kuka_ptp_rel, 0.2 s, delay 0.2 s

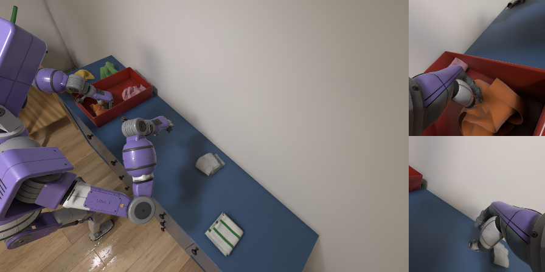R joints 71 51 -36 127 37 -89 50, 523 -201 182, 17 0 -98, 98 0 17, 34, tips 15 22 125, 21 71 125, 4 72 125, -13 72 122. L joints 58 61 -48 120 47 -57 25, 467 194 25, 0 0 -100, -89 46 0, 0, tips 15 -42 124, 22 -52 126, 4 -41 122, -12 -47 122. Torso joints 419. Base. Camera 180 -614 1000, 49 26 -83, 67 -73 16

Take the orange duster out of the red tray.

R: GRIP(34.4)
L: PTP_REL {A1 1.42, A2 1.69, A3 1.57, A4 1.49, A5 2.87, A6 -0.74, A7 -0.58}
